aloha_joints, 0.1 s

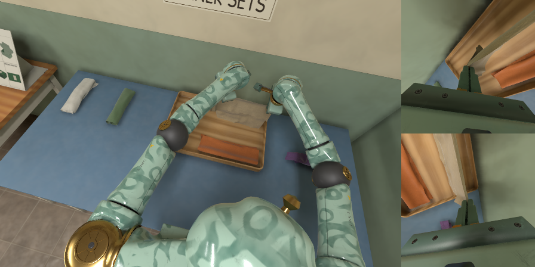R joints 88 12 -59 57 81 -105 -20, 714 -131 229, 45 -1 -89, 89 -1 45, 2. L joints 94 -6 -60 33 72 -108 9, 718 90 233, 40 23 -89, -75 -47 -46, 2. Torso joints 288. Base. Camera 103 63 874, 53 8 -85, 23 -97 5
[1.647, -0.102, -1.053, 0.583, 1.253, -1.891, 0.160, 0.02, 1.542, 0.207, -1.026, 1.001, 1.406, -1.827, -0.351, 0.02, 0.288, 0.000, 0.000, 0.000]

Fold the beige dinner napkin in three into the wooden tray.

[1.646, -0.102, -1.054, 0.583, 1.253, -1.892, 0.162, 0.00, 1.542, 0.207, -1.026, 1.002, 1.405, -1.827, -0.351, 0.04, 0.288, 0.000, 0.000, 0.000]
